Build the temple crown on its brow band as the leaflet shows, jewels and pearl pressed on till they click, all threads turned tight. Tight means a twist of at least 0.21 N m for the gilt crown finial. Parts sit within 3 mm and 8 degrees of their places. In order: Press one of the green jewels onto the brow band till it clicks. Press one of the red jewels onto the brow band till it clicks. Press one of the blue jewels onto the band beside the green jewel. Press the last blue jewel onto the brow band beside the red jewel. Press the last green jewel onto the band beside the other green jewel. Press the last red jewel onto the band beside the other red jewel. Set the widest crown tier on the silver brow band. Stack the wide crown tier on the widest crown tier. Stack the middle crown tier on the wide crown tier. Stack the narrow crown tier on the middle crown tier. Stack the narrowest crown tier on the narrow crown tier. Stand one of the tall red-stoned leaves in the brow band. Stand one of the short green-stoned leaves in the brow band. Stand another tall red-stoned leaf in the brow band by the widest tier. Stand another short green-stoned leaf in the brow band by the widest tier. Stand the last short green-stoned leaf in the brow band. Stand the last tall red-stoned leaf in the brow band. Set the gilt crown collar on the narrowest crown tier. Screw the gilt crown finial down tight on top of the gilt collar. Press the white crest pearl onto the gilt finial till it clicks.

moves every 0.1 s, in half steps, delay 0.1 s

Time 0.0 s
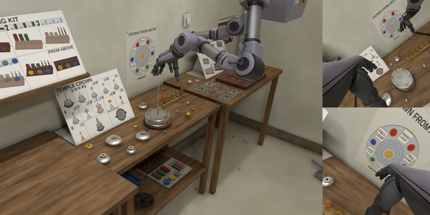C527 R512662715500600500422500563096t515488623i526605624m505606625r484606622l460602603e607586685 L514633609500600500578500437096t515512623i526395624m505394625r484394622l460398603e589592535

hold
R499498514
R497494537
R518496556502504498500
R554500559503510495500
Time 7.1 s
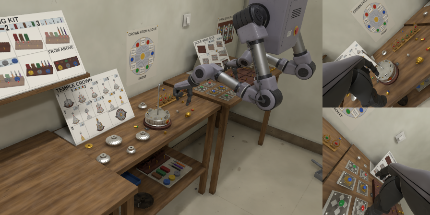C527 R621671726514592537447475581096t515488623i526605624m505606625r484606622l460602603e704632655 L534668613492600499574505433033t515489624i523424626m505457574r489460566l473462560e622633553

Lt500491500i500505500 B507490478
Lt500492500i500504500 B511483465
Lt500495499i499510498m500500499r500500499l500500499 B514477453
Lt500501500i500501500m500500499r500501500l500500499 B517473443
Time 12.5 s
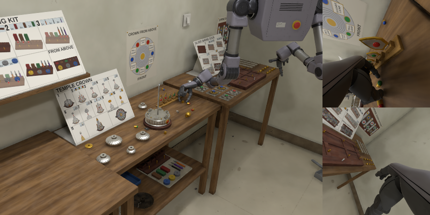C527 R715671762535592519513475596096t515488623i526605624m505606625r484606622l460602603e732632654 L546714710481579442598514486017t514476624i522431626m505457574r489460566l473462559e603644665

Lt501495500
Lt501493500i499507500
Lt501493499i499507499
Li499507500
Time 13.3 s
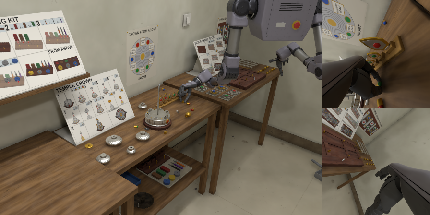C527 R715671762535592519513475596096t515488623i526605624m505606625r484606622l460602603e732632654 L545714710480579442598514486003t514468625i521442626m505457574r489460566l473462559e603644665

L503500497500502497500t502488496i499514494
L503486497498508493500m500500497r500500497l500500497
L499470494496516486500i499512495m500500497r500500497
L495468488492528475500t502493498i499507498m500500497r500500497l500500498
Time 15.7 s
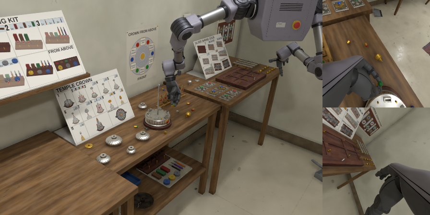C527 R715671762535592519513475596096t515488623i526605624m505606625r484606622l460602603e732632654 L526695655482566427437435457002t514466624i521444626m505455563r488458556l472461551e529582635

L479492449483544460500
L482496452483544460500
L486498457482546462500
L488502464480546461500
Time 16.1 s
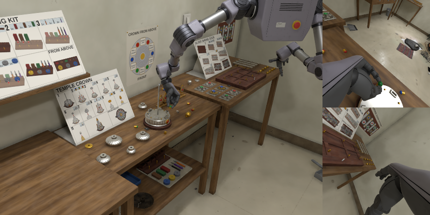C527 R715671762535592519513475596096t515488623i526605624m505606625r484606622l460602603e732632654 L522693645477564427412455488002t514466624i521444626m505455563r488458556l472461551e533590634

L490506471482544462500
L492516478484540469500
L496522483486536476500
L499516492490522487500
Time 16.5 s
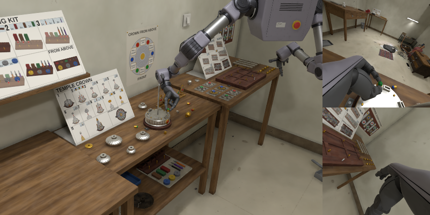C527 R715671762535592519513475596096t515488623i526605624m505606625r484606622l460602603e732632654 L520695639471563428404479520002t514466624i521444626m505455563r488458556l472461551e543606634

hold
Lt504489497i499511495r500499500l500499499
Lt503493498i499508497
Lt503495499i499506498m500500501r500500501l500500501
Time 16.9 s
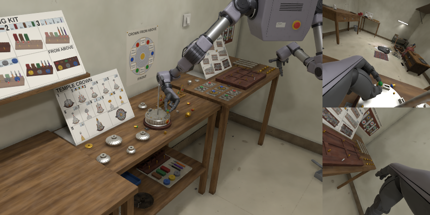C527 R715671762535592519513475596096t515488623i526605624m505606625r484606622l460602603e732632654 L519696638469562428405484527002t514467624i521444626m505455563r488457556l472460551e548612635

L500506500m500500502r500501502
L500512500l500501502
L503514500m500501502
L501512498
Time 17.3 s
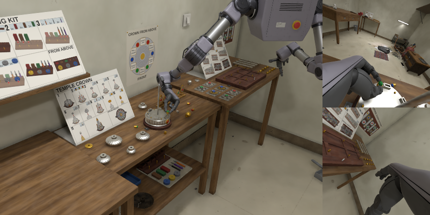C527 R715671762535592519513475596096t515488623i526605624m505606625r484606622l460602603e732632654 L520698638469561427405483527003t515468624i521444626m505455565r488458558l472461552e549614636

L498510499
L500508500
L500508500
L500508500
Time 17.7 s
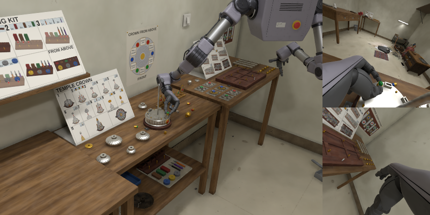C527 R715671762535592519513475596096t515488623i526605624m505606625r484606622l460602603e732632654 L520700638469561427405483527003t515468624i521444626m505456565r488458558l472461553e550616637

hold
hold
hold
Lt500497499i500503499
Lt500501500i500500501
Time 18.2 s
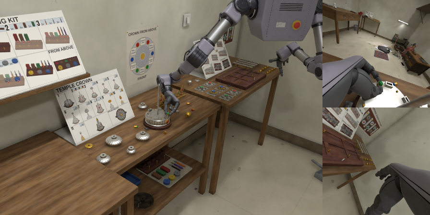C527 R715671762535592519513475596096t515488623i526605624m505606625r484606622l460602603e732632654 L520701638469561427405483527003t515468624i521443626m505456565r488458558l472461553e551617638

Li500499500
hold
Lt500501500i500499499
Lt500502500
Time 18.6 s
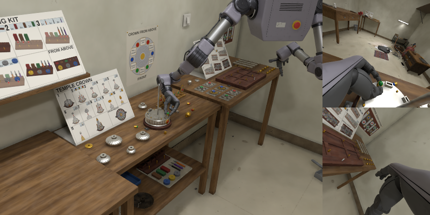C527 R715671762535592519513475596096t515488623i526605624m505606625r484606622l460602603e732632654 L520701638469561427405483527005t515469624i521442626m505456565r488458558l472461553e551617638

Lt500506500i500495500
Lt500504500i501493500m500500504r500501504l500501503
Lt500502500i500495500m500500506r500501505l500501504
Lt500499500m500500506r500501506l500501505
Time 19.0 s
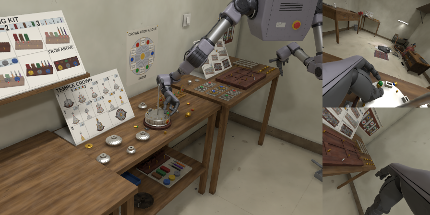C527 R715671762535592519513475596096t515488623i526605624m505606625r484606622l460602603e732632654 L520701638469561428405483527012t515473624i522436626m505456568r488459560l473461554e551617638

Lt500498500m500500505r500501504l500501504
L500498500r500501503
L500494500
L500486500r500500501
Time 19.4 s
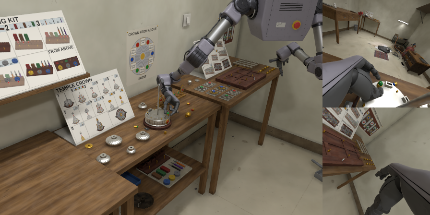C527 R715671762535592519513475596096t515488623i526605624m505606625r484606622l460602603e732632654 L520701638469561428405483527010t515472624i522435626m505456574r489460565l473463559e551617638

L498480499
L497474497
L497480497
L498490496
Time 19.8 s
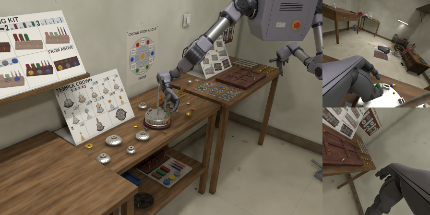C527 R715671762535592519513475596096t515488623i526605624m505606625r484606622l460602603e732632654 L519696638468561428405483527010t515471624i522435626m505456574r489460566l473463559e548613635

L498498496
hold
hold
hold
hold
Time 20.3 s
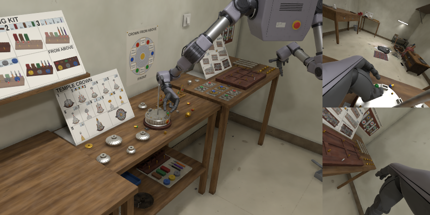C527 R715671762535592519513475596096t515488623i526605624m505606625r484606622l460602603e732632654 L519696637469561428405483527010t515471624i522435626m505456574r489460566l473463559e547611635

L499502502t500497500i500505500
L497504503t500495500i499507499
L497504503i499507499
L497504500t500495500i500506500
L498504499t500496500i500504500
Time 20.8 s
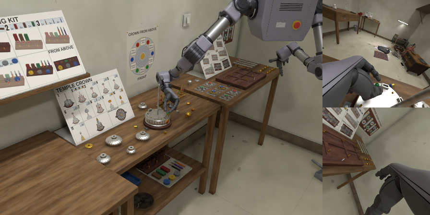C527 R715671762535592519513475596096t515488623i526605624m505606625r484606622l460602603e732632654 L519696638469561427405483527003t515467624i521442625m505456574r489460566l473463559e547612635

L500504500t500496500i500505500
L502506501t500495500i500506500
L502508501t500495500
L501510498t500495500
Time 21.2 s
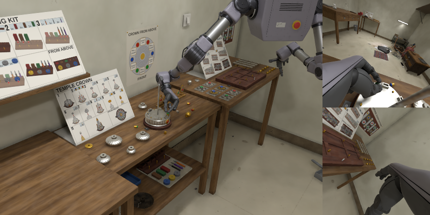C527 R715671762535592519513475596096t515488623i526605624m505606625r484606622l460602603e732632654 L518697638469561428405483527000t515463624i521447626m505456574r489460566l473463559e548613636

L500512500t500499499i500502499
L500514500t500493497i499508497m500500499r500500499
L502516501m500500498r500500498l500500499
Lt500492498i499508497m500500497l500499498
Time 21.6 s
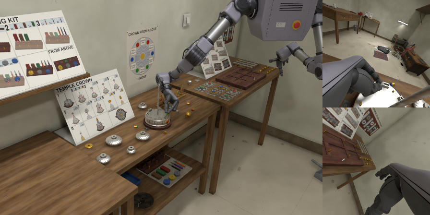C527 R715671761535592519513475596096t515488623i526605624m505606625r484606622l460602603e732632654 L518698637469561427405483527000t515461624i521449625m505456574r489460566l473463559e549615637

Lt500491498i499509497r500499498
Lt501490497i499510496m500500498r500499498l500499498
hold
Lt501488496i499512495m500500498r500500498l500500498
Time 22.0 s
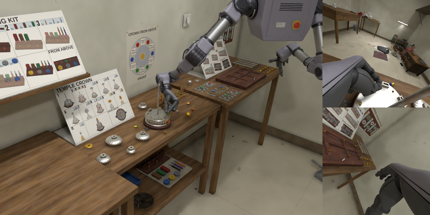C527 R715671761535592519513475596096t515488623i526605624m505606625r484606622l460602603e732632654 L518698637469560427405483527000t515460624i521450625m505456571r489459563l473462557e549615637

hold
L504514501t501486495i499514494m500500498r500500498
Lt502485494i499515493l500500499
L506514502t502484494i499516493m500500498
Lt502482493i499517492r500499499
L504514501
hold
